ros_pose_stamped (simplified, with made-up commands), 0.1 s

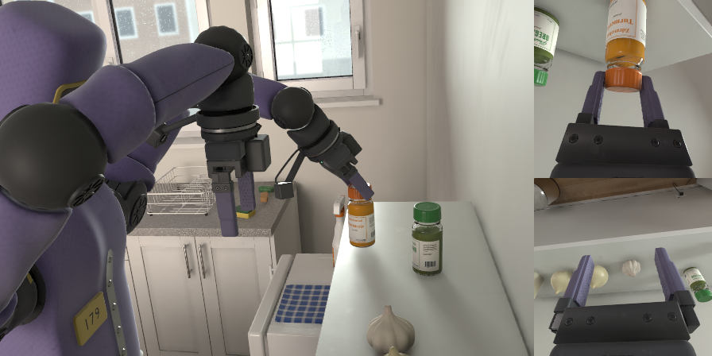R 277 23 1584, 0 0 -100, 0 100 0, 68. L 396 297 1514, 50 28 -82, -50 87 0, 38. Camera 457 -526 1809, -24 92 -31, 97 22 -9
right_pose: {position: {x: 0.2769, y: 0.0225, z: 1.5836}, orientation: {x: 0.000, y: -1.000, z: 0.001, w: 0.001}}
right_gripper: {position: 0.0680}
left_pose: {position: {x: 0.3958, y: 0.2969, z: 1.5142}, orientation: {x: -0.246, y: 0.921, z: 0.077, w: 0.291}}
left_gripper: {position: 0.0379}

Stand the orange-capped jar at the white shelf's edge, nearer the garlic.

right_pose: {position: {x: 0.2773, y: 0.0230, z: 1.5835}, orientation: {x: 0.000, y: -1.000, z: 0.001, w: 0.001}}
left_pose: {position: {x: 0.3959, y: 0.2978, z: 1.5072}, orientation: {x: -0.246, y: 0.922, z: 0.077, w: 0.290}}
left_gripper: {position: 0.0679}
